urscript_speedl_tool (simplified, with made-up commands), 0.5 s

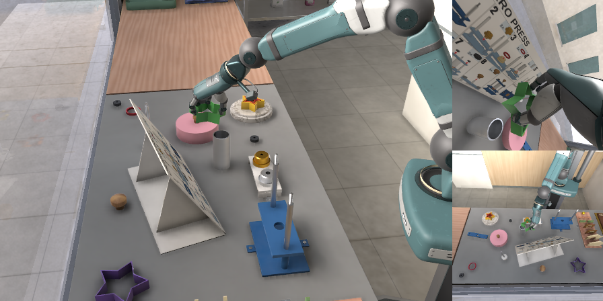R -56 637 1109, -5 93 37, -100 -2 -7, 37, tips 15 11 124, 15 81 125, 6 44 67. Base. Camera 873, 0 57 82, 100 1 0

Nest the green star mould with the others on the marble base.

speedl(in_tool([-0.190, -0.078, 0.159, 0.16, -0.03, 0.32]), a=5)
rq_move(197)
set_thumb([0.000, 0.000, 0.000])
set_index([0.000, 0.000, 0.000])
set_middle([0.000, 0.000, 0.000])
set_base([0.000, 0.000, 0.000])
